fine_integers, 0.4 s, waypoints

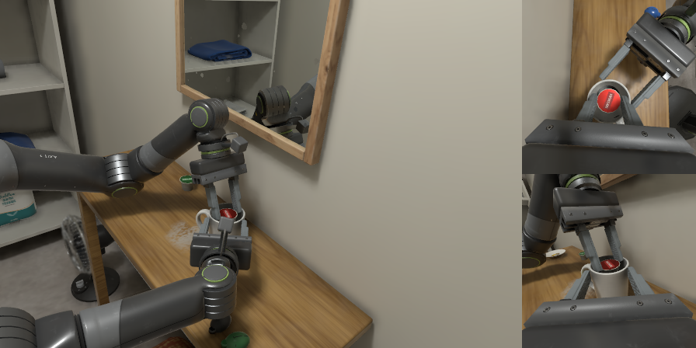R 602 333 88, -7 99 -14, 100 7 0, 68. L 600 368 102, 27 -31 -91, -75 -66 0, 43. Camera 677 -289 581, -2 87 -50, 99 7 9
60237,33348,8751,-12539,-13443,-10938,6801,59955,36794,10184,26567,-11996,5610,4304

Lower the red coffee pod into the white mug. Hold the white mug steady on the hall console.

60226,33367,8743,-12539,-13448,-10933,6744,59953,36705,9485,26578,-11986,5604,4095
